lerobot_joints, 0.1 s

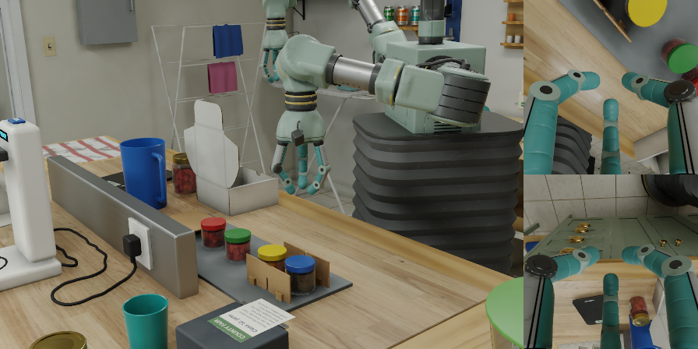R joints -13 137 16 109 -73 88 89, 391 -364 276, 0 0 -100, 0 100 0, 28, tips 0 -22 146, 19 11 146, -19 11 146. L joints 107 74 -93 103 -127 126 4, 418 450 167, 0 -1 -100, 95 32 0, 28, tips 0 22 146, 19 -11 146, -19 -11 146. Torso joints 397. Base. Camera 555 1543 508, -5 -96 -28, -100 6 -3
{"right_j1.pos": -13.3, "right_j2.pos": 136.7, "right_j3.pos": 15.7, "right_j4.pos": 109.0, "right_j5.pos": -72.9, "right_j6.pos": 88.3, "right_j7.pos": 89.2, "right_grip.pos": 20, "right_thumb_x.pos": 0.0, "right_thumb_y.pos": -22.2, "right_thumb_z.pos": 146.3, "right_index_x.pos": 19.1, "right_index_y.pos": 11.1, "right_index_z.pos": 146.2, "right_middle_x.pos": -19.1, "right_middle_y.pos": 11.1, "right_middle_z.pos": 146.2, "left_j1.pos": 106.6, "left_j2.pos": 74.2, "left_j3.pos": -93.2, "left_j4.pos": 103.4, "left_j5.pos": -126.9, "left_j6.pos": 126.1, "left_j7.pos": 4.2, "left_grip.pos": 19, "left_thumb_x.pos": 0.0, "left_thumb_y.pos": 22.0, "left_thumb_z.pos": 146.3, "left_index_x.pos": 19.0, "left_index_y.pos": -10.6, "left_index_z.pos": 146.1, "left_middle_x.pos": -18.9, "left_middle_y.pos": -10.7, "left_middle_z.pos": 146.1, "t1.pos": 397.0, "forward.pos": 0.0, "left.pos": 0.0, "turn_left.pos": 0.0}

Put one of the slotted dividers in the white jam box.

{"right_j1.pos": -13.3, "right_j2.pos": 136.7, "right_j3.pos": 15.7, "right_j4.pos": 109.0, "right_j5.pos": -72.9, "right_j6.pos": 88.3, "right_j7.pos": 89.2, "right_grip.pos": 20, "right_thumb_x.pos": 0.0, "right_thumb_y.pos": -22.0, "right_thumb_z.pos": 146.3, "right_index_x.pos": 18.8, "right_index_y.pos": 10.9, "right_index_z.pos": 146.2, "right_middle_x.pos": -18.8, "right_middle_y.pos": 10.9, "right_middle_z.pos": 146.2, "left_j1.pos": 104.7, "left_j2.pos": 78.1, "left_j3.pos": -93.6, "left_j4.pos": 96.9, "left_j5.pos": -129.7, "left_j6.pos": 124.9, "left_j7.pos": 7.7, "left_grip.pos": 20, "left_thumb_x.pos": 0.0, "left_thumb_y.pos": 21.9, "left_thumb_z.pos": 146.1, "left_index_x.pos": 18.5, "left_index_y.pos": -10.5, "left_index_z.pos": 146.3, "left_middle_x.pos": -18.5, "left_middle_y.pos": -10.6, "left_middle_z.pos": 146.3, "t1.pos": 397.0, "forward.pos": 0.0, "left.pos": 0.1, "turn_left.pos": 0.0}
